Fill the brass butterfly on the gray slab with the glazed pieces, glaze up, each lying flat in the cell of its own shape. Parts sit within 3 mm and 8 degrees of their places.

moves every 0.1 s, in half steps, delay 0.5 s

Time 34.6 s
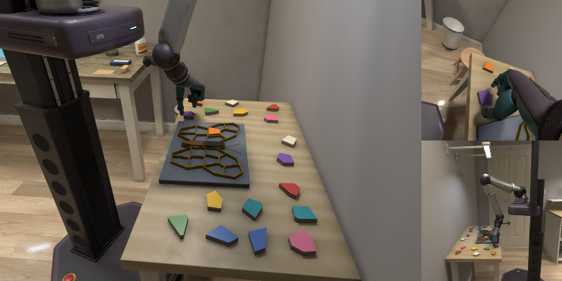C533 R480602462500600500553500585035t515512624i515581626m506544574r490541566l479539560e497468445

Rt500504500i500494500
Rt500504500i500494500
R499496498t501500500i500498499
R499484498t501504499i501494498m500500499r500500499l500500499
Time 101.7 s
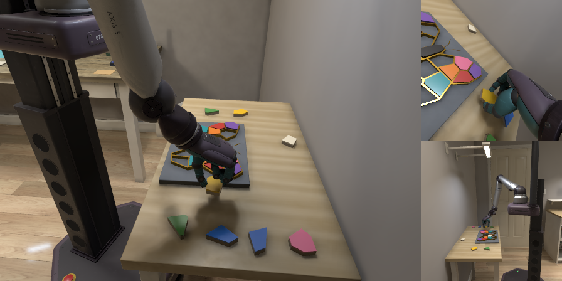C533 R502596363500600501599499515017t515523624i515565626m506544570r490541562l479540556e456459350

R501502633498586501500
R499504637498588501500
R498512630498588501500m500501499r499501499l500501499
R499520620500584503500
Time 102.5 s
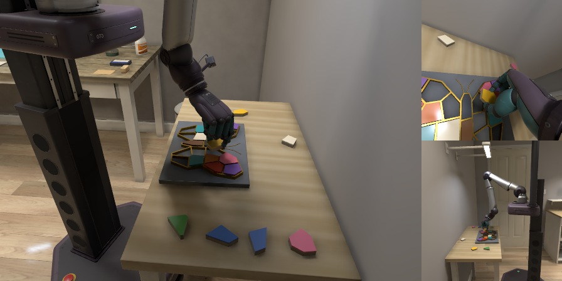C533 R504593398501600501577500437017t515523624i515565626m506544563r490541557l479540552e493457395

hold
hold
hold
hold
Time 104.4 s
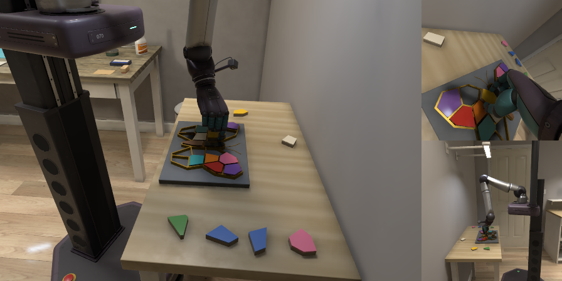C533 R504600416500600500540500408018t515523624i515566626m506545563r490542556l478541551e500466413

R518472501500492500500t500492500i500513500m500499506r500499506l501499503
R541466502500484500500m500500506l502498504
R581470505500474500500m500500506l501499505e485468489
R615478508502468499500t501501500m500500505r500500502
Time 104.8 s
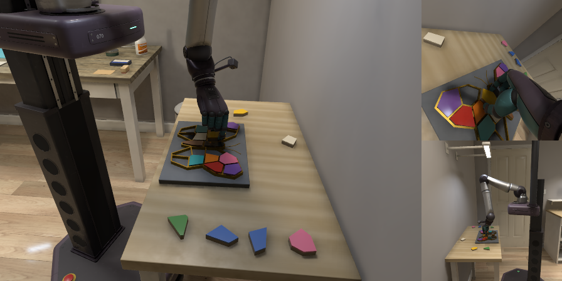C533 R504599416500600500540500408021t514521624i515568626m506545563r490542556l478541551e500466413

R640488509502464499500m500499504r500500502l500500503
R651494511500462500500r500500502
R657500511500460500500m500500501r500500502l500500502
R657508511500460500500r500500502
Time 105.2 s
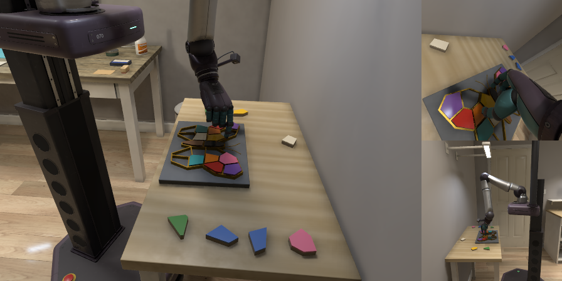C533 R510595417500600500547500412036t514512624i515582626m506544570r490541562l479539555e498460412

R646520510500462497500
R628534508500464497500
R592538507500472497500l501500500
R558536505502480499500
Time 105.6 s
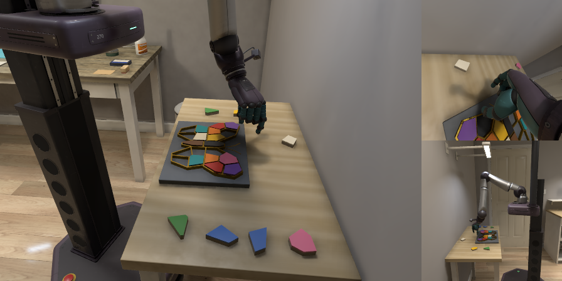C533 R534594419499600500564500423035t515513624i515582626m506543574r490541564l478539559e497460411

R527524503
hold
R502502499499498498500
R497500500
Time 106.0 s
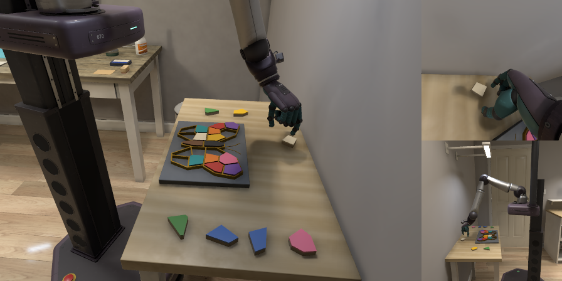C533 R554597421499600500577501436035t515513624i515582626m506544574r490541566l478539560e500465411

hold
hold
R496512498t500505500i500495500
R495524496
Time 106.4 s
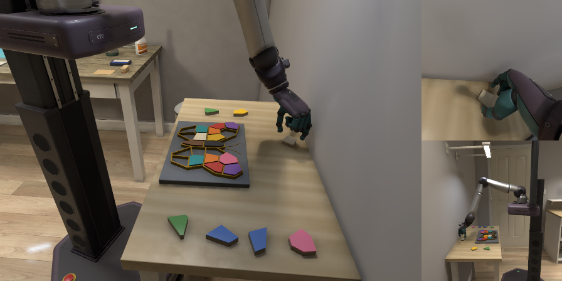C533 R560601421499600500581501441035t515513624i515582626m506544574r490541566l479539560e502471411

R496528498i500495500
R498522497t500504500i500494500
R499512498t500504500i500494500
Rt500504500i500494500
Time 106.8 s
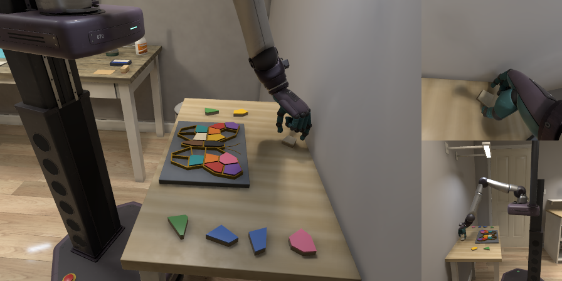C533 R560601421500600500581500442035t515513624i515582626m506544574r490541566l479539560e502472411

Rt500504500i500493500
Rt500504500i500493500
Rt500504500i500493500
R497496500t500501500i500496499
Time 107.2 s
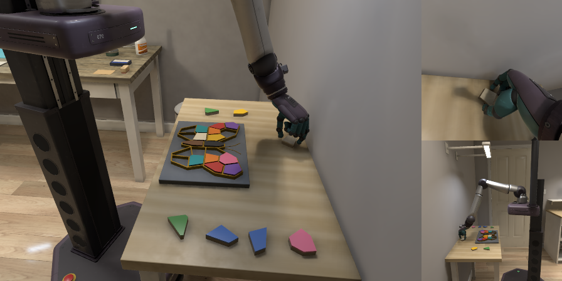C533 R560606421500600500581500442025t515519624i515573626m506544574r490541566l479539560e503475412

R497482500t500506499i501493498m500500499r500500499l500500499
R496464498500504500500t500509498i501490497m500500497r500500497l500500497
R488442497500516500500t500510498i501492498
R475430493500534500500t501511498i501491498m500500497r500500497
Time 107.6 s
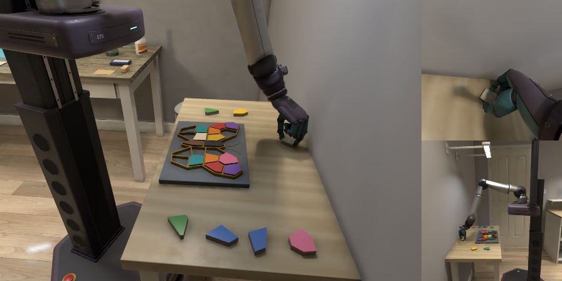C533 R560606421500600500581500442019t515522625i515568626m506544574r490541566l479539560e503476412

R455438486500552500500m500500497r500500497l501501498
R439454480500568500500t501510498m500500497l501501498
R425476478500576500500m500500497r500500497l501501498
R418488476500580500500m500500497l500500498
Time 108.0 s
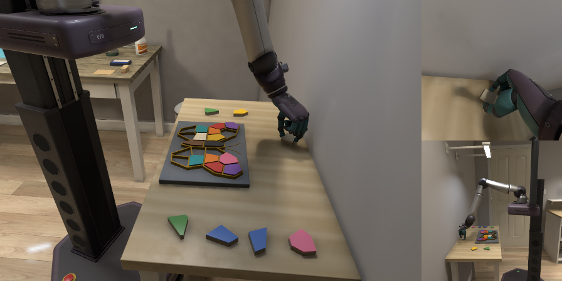C533 R559602421500600500580500440018t515522624i515566626m506544572r490541563l479539557e502472412

R415496475500580500500i501490497m500500497r500501497l500500498
R414498474500580500500
R413500472501582502500m500500497r500501498l500501498
R414500474501582502500
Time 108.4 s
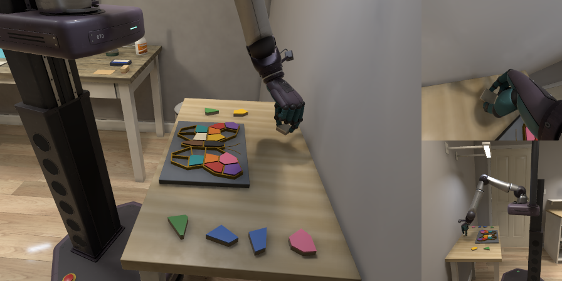C533 R551594418500600500556500417018t515523624i515566626m507544568r490541560l479540555e500465412

R412500475501582502500
R414500474498582501500m500501499r500501499l500501499
R414500474498580501500
R414500474501580502500
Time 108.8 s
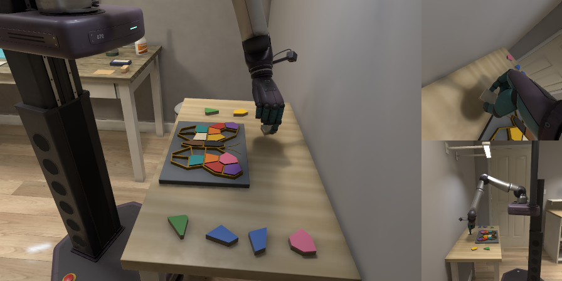C533 R540593415501600500519500402018t515523624i515566625m507544565r490541558l479540553e499465412

R414500474501580502500
R414498474501582502500
R415498475500582500500
R415498475500582500500
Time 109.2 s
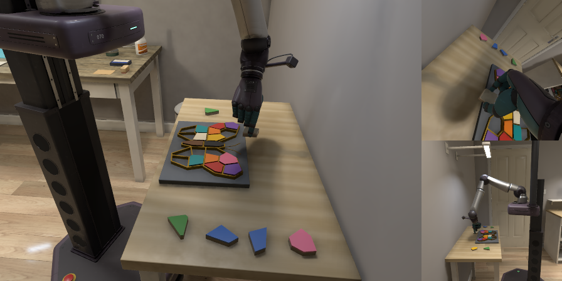C533 R524593410501600500468500405018t515523624i515566625m507545563r490542556l478542551e499465406

R415502475500580500500
R417504474501580502500
R422512475501578502500
R432518478501574502500
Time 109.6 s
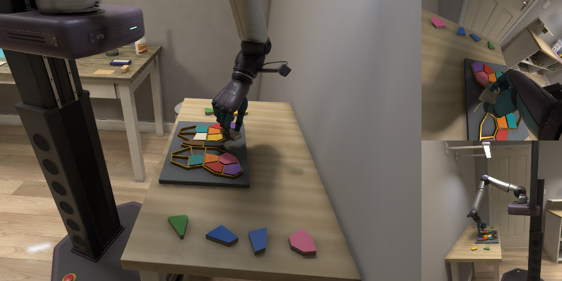C533 R511593406500600500430500429018t515523624i515566625m507545563r490542556l478542551e497465398

R449522485500558500500
R469520491500540500500
R482512496
hold
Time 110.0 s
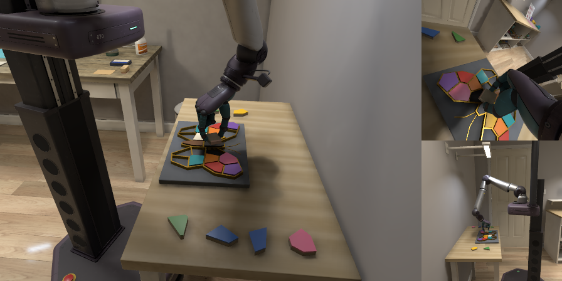C533 R499594402501600500407500462018t515523624i515566625m507545563r490542556l478542551e494464390

hold
R497500500
hold
hold
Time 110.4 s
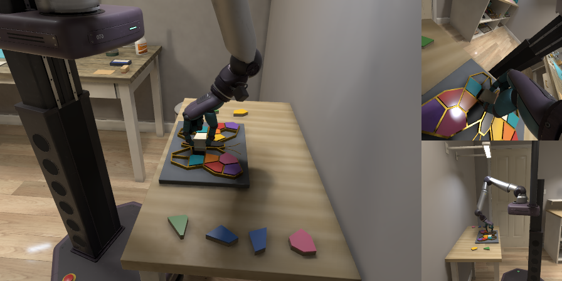C533 R491597400500600500400500494018t515523624i515566625m507545563r490542556l478542551e490467379

R497500500
R497504500
R497508500
R499510498
R499510498
R499510498
